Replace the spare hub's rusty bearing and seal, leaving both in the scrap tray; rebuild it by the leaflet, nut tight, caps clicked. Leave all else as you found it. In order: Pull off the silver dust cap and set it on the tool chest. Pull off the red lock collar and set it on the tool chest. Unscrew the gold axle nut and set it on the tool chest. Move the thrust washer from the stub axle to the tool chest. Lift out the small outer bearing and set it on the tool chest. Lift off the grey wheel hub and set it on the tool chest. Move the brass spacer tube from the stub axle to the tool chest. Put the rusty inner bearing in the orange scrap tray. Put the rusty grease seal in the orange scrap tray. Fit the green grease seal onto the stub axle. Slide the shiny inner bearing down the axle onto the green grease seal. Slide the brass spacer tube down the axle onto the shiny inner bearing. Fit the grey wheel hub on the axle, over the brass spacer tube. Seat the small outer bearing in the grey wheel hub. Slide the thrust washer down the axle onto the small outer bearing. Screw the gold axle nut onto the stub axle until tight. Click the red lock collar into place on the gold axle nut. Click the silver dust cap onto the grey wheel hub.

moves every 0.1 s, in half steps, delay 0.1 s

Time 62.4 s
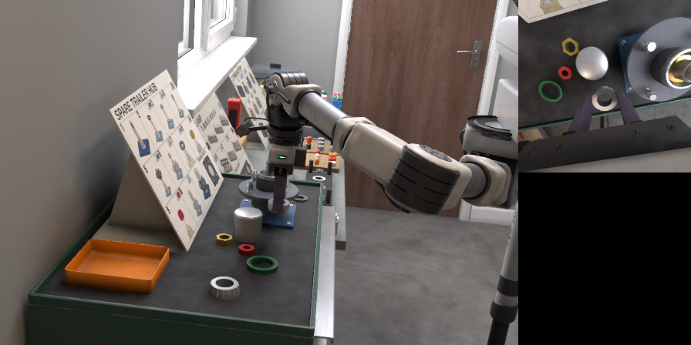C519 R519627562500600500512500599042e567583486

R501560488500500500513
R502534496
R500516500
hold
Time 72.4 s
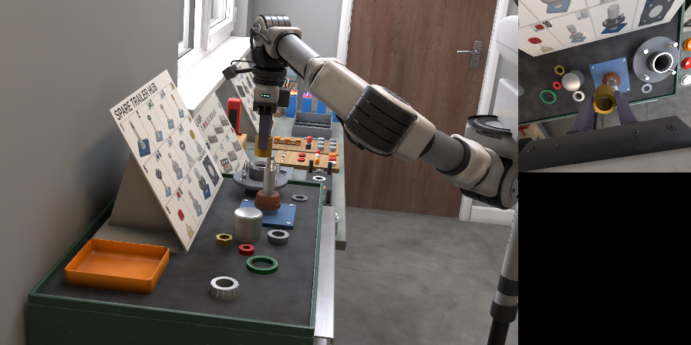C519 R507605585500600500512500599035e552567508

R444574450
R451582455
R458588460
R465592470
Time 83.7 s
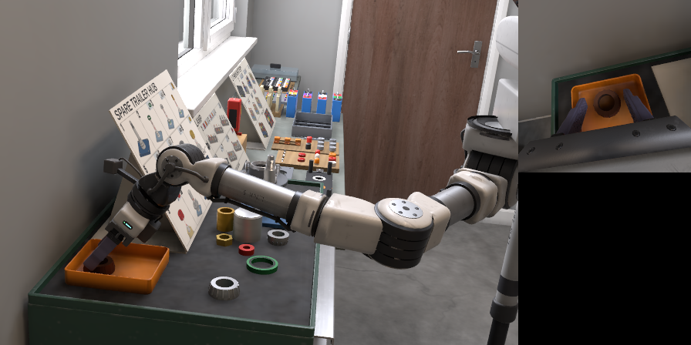C519 R438634517438578507512500599065e561604489

R534396498
R553402502
R572418512e543466469
R585434523e549476467
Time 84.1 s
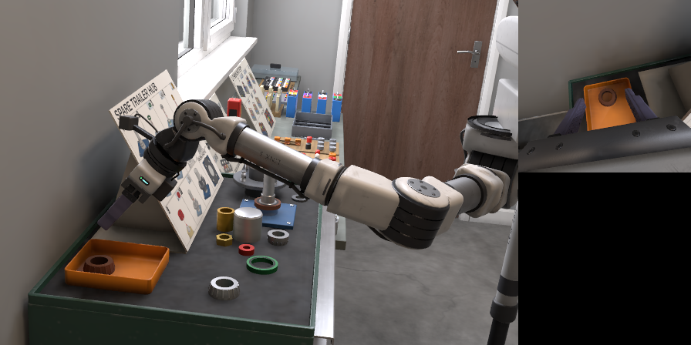C519 R448612518438578507512500599071e567593485

R594452536
R597464544
R596472554
R595480562
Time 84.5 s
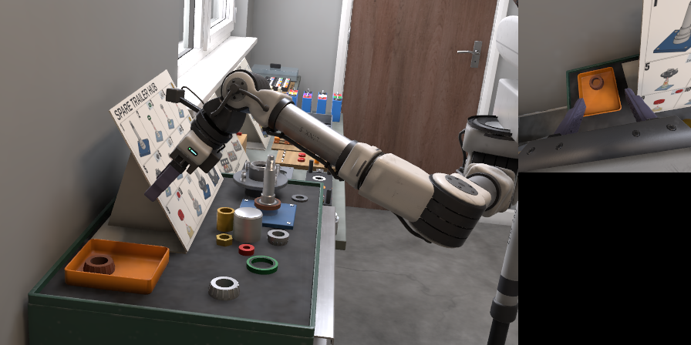C519 R467604526438578507512500599071e577589478

R592486569
R590490573
R587492577
R583494582
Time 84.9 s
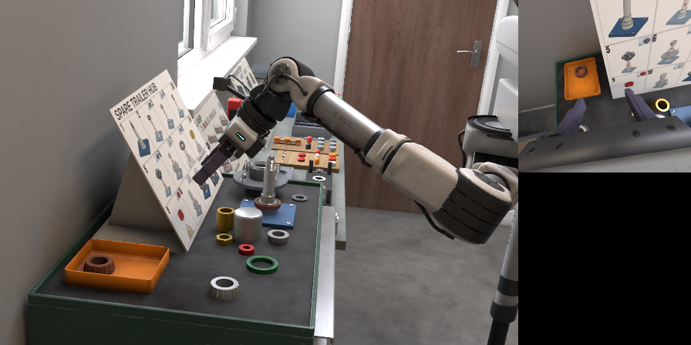C519 R486601540438578507512500599071e583586476

R578496586
R574498589
R568500593
R565502596
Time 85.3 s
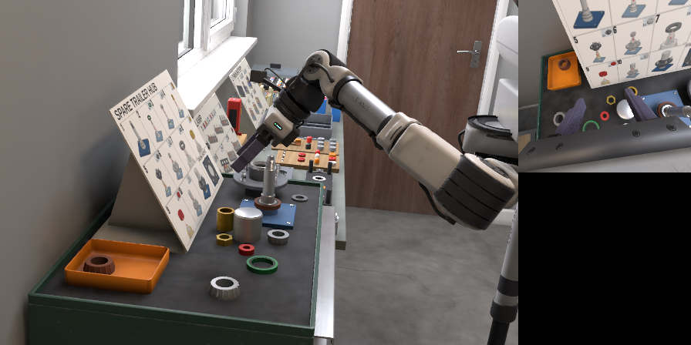C519 R501600557438578507512500599071e581580478

R559504600
R553504603
R542506606
R531510603
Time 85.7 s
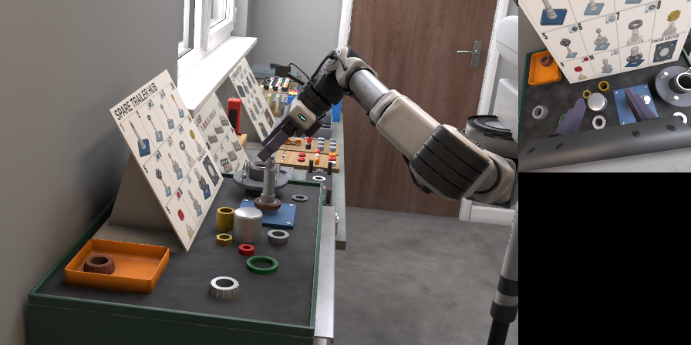C519 R511601578438578507512500599071e571571487

R516516589e432484564
R503526566e431522552
R498546534e451542527
R497564512e475538507
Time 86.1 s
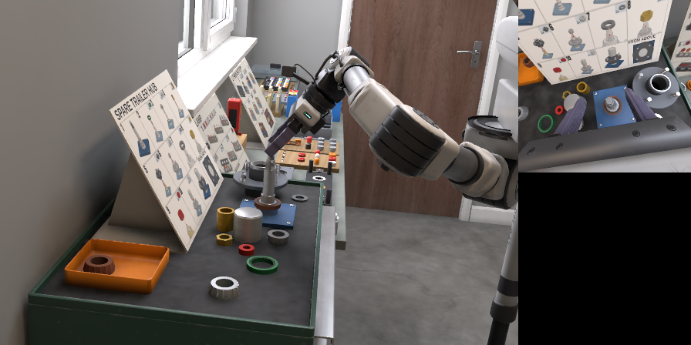C519 R513607592438578507512500599071e559572498

R500578502e489534495
R502584500e489538495
R500588500e489540495
R500584500
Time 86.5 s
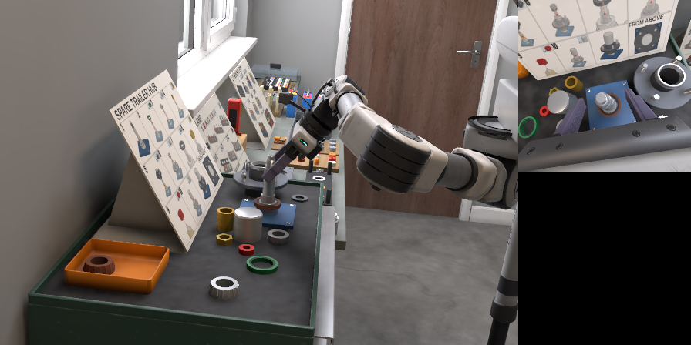C519 R513623592438578507512500599071e556579497

R500570500
R502552500
R500530500
R500512500500500498460
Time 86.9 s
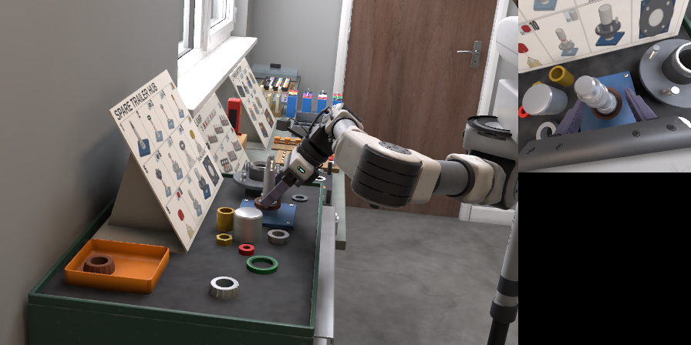C519 R513634592438578508512500599071e555584497

R500502500500500498460
R500502500500500500460
hold
R500500500500500500460
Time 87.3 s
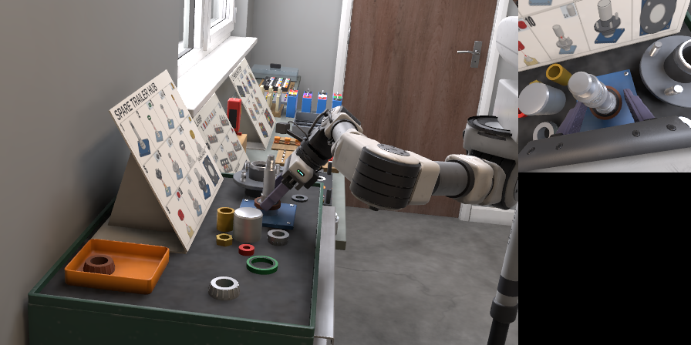C519 R513635592439579508512500599057e555585497

R500500500500500500490
R500500500500500500490
R500500500500500500490
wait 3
R500482500
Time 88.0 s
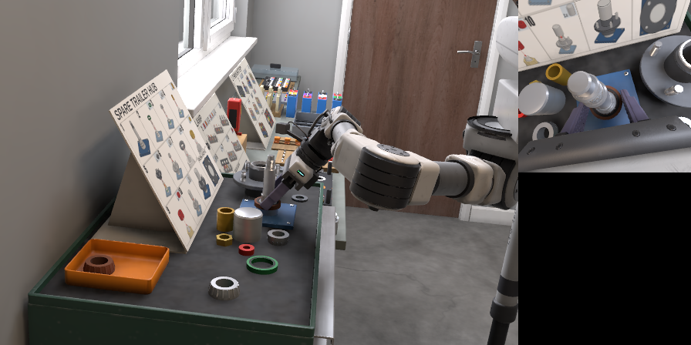C519 R513635592439579508512500599057e555585497

R500464500
R500438498
R500420500
R500406500
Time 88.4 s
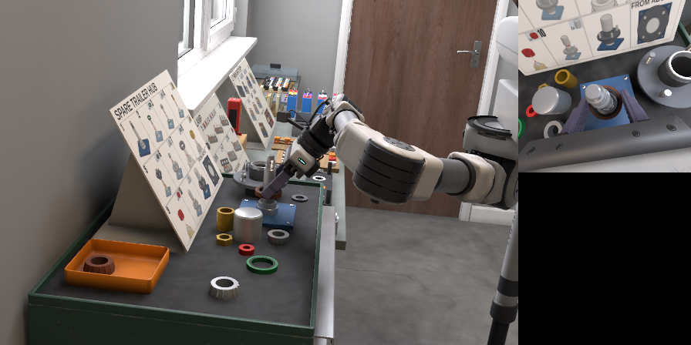C519 R513624592439579508512500599057e556580497

R500406500
R500416500
R498428496
R486446479
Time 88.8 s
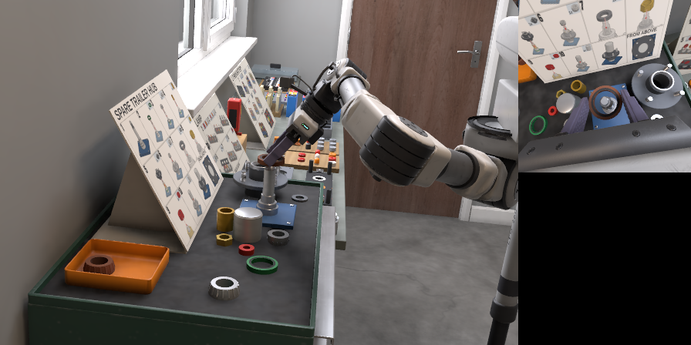C519 R513607592439579508512500599057e558572498

R469460459
R451478435
R437492418
R430502409
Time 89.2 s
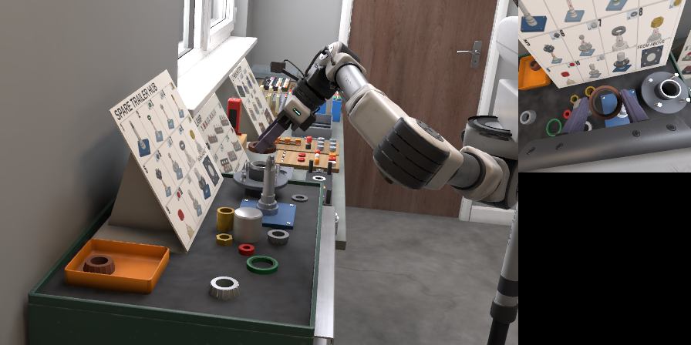C519 R506601583439579508512500599057e562573493

R430508407
R432512409
R432516409
R432520409
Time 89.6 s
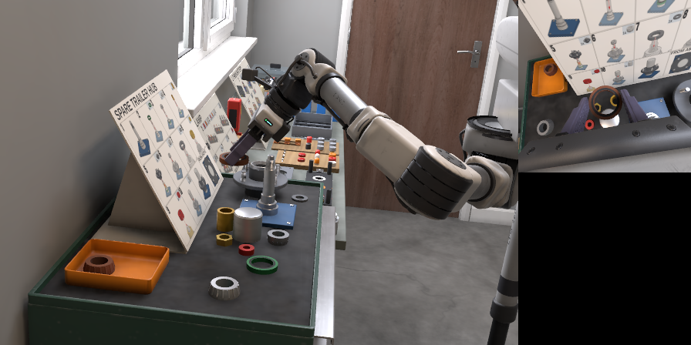C519 R491604562439579508512500599057e571583483

R430522411
R432526411
R432526411
R434530412
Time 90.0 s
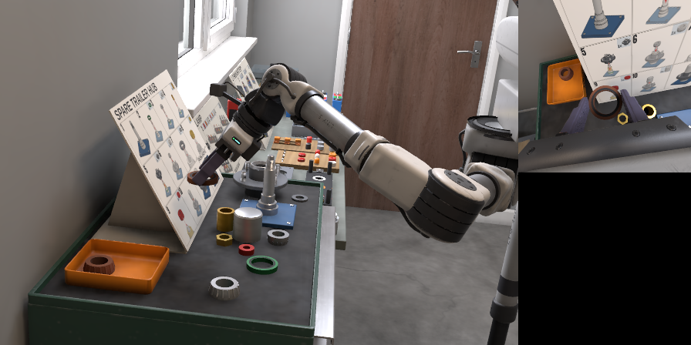C519 R477609544439579508512500599057e575590480

R435534414
R437540414
R437544416
R441552422
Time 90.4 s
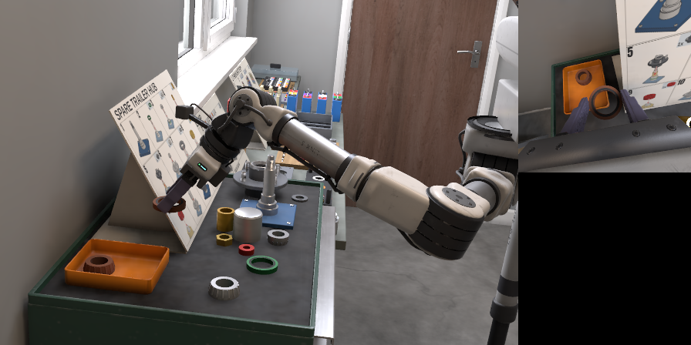C519 R463616527439579508512500599057e575596479

R446560431
R463558454
R479552474
R493532491
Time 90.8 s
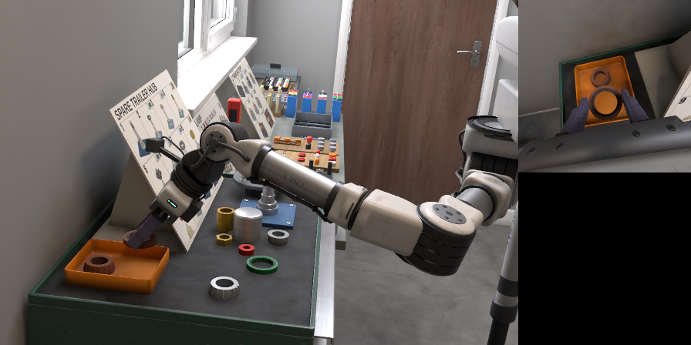C519 R456627517439579508512500599057e573602479

R498516498
hold
R500500502
hold
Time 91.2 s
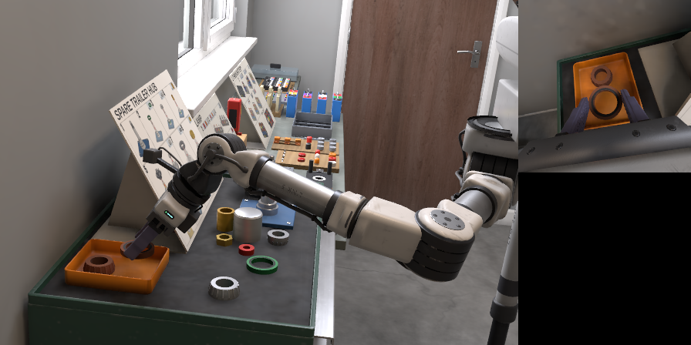C519 R455630516439579507512500599057e573604479

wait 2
R500518500
R500538500
R500550500
R500546500500500500511
